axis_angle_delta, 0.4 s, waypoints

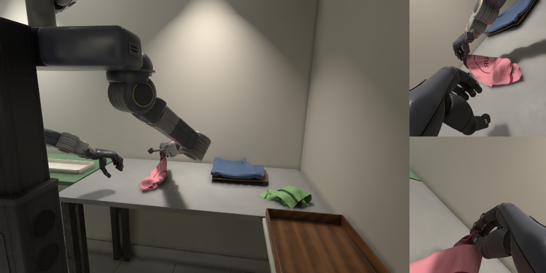R 692 -83 867, 51 27 -82, 72 39 58, 0, tips 16 50 120, 23 59 126, 4 56 124, -12 52 122, -27 55 109. L 384 40 884, 27 -16 -95, -80 50 -31, 41, tips 15 -19 124, 21 -75 126, 4 -75 125, -13 -75 122, -28 -77 110. Base. Camera -523 -504 1259, 97 14 -21, 15 -99 2

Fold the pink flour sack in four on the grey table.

right position: 0.0 0.1 0.1; rotation: 0.44 -0.80 -0.41 0.8; thumb: 0.3 2.3 -1.4; index: -0.3 -2.1 -0.9; middle: 0.0 -0.7 -0.3; ring: 0.0 0.1 0.0; little: 0.0 0.0 0.0
left position: 0.2 -5.4 -1.7; rotation: 0.22 0.44 0.87 5.5; gripper: 3.9; thumb: 0.0 0.0 0.0; index: 0.0 0.1 0.0; middle: 0.0 0.1 0.0; ring: 0.0 0.1 0.0; little: 0.0 0.1 0.0
base: 0.1 0.0 0.0
